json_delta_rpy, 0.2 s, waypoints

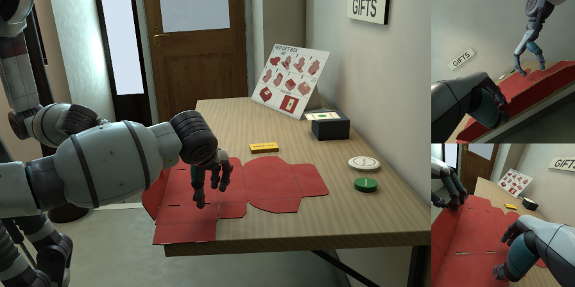R 633 -151 50, -10 15 -98, 47 88 9, 63, tips 22 18 154, 30 102 155, 6 102 154. L 469 12 58, 46 1 -89, -89 -1 -46, 9, tips 21 -43 153, 30 -71 155, 6 -73 154. Base. Camera 699 -1012 517, -4 93 -36, 100 2 -7

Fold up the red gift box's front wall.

{"right": {"position": {"x": 21.1, "y": -8.4, "z": -0.4}, "rotation": {"roll": 5.6, "pitch": 4.8, "yaw": -6.3}, "grip": 0.47, "thumb": {"thumb_x": 0.0, "thumb_y": 3.0, "thumb_z": 0.0}, "index": {"index_x": 0.0, "index_y": -5.0, "index_z": 0.0}, "middle": {"middle_x": 0.0, "middle_y": -4.2, "middle_z": 0.5}}, "left": {"position": {"x": -0.2, "y": 0.1, "z": -1.6}, "rotation": {"roll": 0.0, "pitch": 0.1, "yaw": 0.0}, "grip": 0.00, "thumb": {"thumb_x": 0.0, "thumb_y": -4.0, "thumb_z": 0.0}, "index": {"index_x": 0.0, "index_y": 6.0, "index_z": 0.0}, "middle": {"middle_x": 0.0, "middle_y": 5.0, "middle_z": 0.0}}}
